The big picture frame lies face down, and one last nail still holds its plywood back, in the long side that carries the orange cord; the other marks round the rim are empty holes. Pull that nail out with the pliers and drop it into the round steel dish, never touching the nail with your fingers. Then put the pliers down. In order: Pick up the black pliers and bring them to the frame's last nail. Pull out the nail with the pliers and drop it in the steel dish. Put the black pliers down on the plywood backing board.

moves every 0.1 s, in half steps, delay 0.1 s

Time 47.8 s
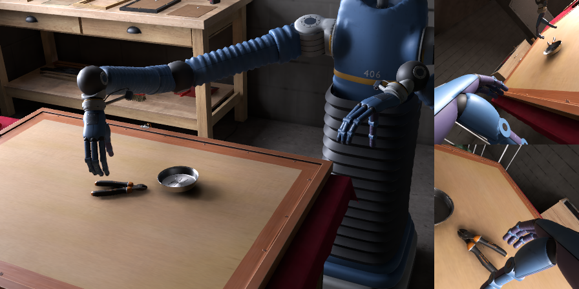C527 R413695604507600505498505400094t515487643i523596643m506597643r490597638e459679729 L590681593465591476575542550116t515527639i523389642m506389642r490389637e729708595

R491430502498500516500t500489497i500511500m500511500r500511500e496466491
R489432501500500518500t500491497i500509500m500509500r500509500
R491442502500500518500
R496458499499500512500
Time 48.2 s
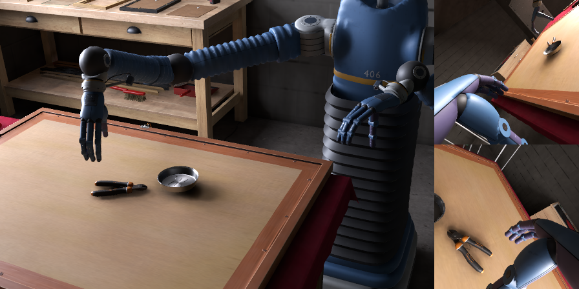C527 R410682604495600504497504400116t515475639i523610642m506609642r489611638e458673729 L590681593465591476575542550116t515527639i523389642m506389642r490389637e729708595

R498476500499500506500
hold
R501496502
hold
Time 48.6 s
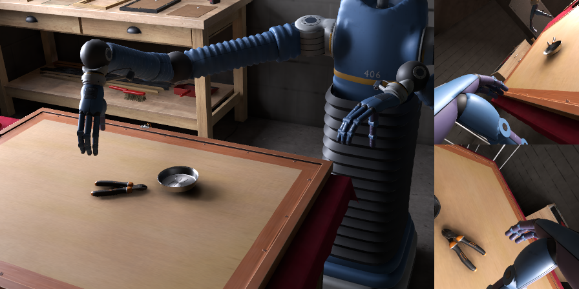C527 R409678604491600503497503400116t515474639i523611642m506610642r489612638e458670728 L589681593465591476575542550116t515527639i523389642m506389642r490389637e729708595

hold
hold
hold
hold
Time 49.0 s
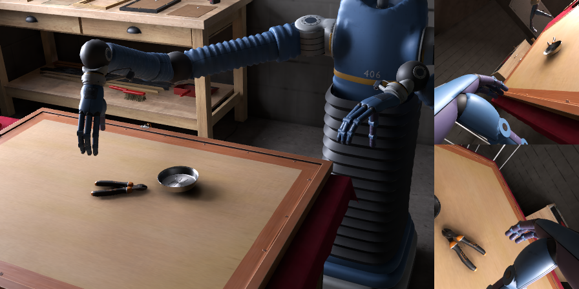C527 R409678604491600503497503400116t515473639i523611642m506610642r489612638e458671728 L590681593465591476575542550116t515527639i523389642m506389642r490389637e729708595

hold
hold
hold
hold
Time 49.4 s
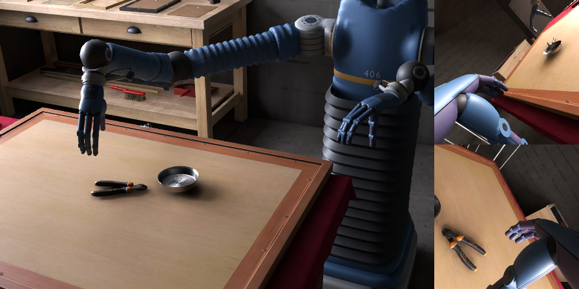C527 R409678604491600503497503400116t515473639i523611642m506610642r489612638e458671728 L590681593465591476575542550116t515527639i523389642m506389642r490389637e729708595

done
